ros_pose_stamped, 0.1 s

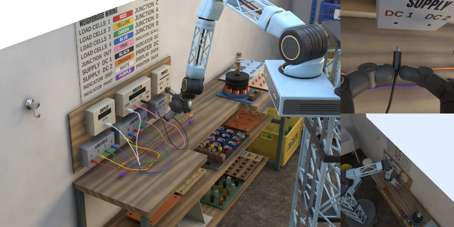R 552 -475 892, 36 -46 -81, -57 -79 20, 5, tips 0 -16 158, 30 94 177, 0 12 161, -30 94 176. Base. Camera 536 1766 2041, 1 -89 -45, -100 -1 1
pose: {position: {x: 0.5519, y: -0.4749, z: 0.8921}, orientation: {x: 0.914, y: -0.266, z: 0.247, w: 0.179}}
gripper: {position: 0.0050}
thumb: {thumb_x: 0.0000, thumb_y: -0.0159, thumb_z: 0.1583}
index: {index_x: 0.0303, index_y: 0.0939, index_z: 0.1768}
middle: {middle_x: 0.0000, middle_y: 0.0124, middle_z: 0.1606}
ring: {ring_x: -0.0303, ring_y: 0.0941, ring_z: 0.1764}
base: {forward: 0.0000, left: 0.0000, turn_left: 0.000}

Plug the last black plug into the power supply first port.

pose: {position: {x: 0.5712, y: -0.4849, z: 0.8889}, orientation: {x: 0.914, y: -0.265, z: 0.248, w: 0.179}}
gripper: {position: 0.0000}
thumb: {thumb_x: 0.0000, thumb_y: -0.0088, thumb_z: 0.1542}
index: {index_x: 0.0303, index_y: 0.0935, index_z: 0.1771}
middle: {middle_x: 0.0000, middle_y: 0.0015, middle_z: 0.1547}
ring: {ring_x: -0.0303, ring_y: 0.0939, ring_z: 0.1763}
base: {forward: 0.0001, left: 0.0000, turn_left: 0.000}
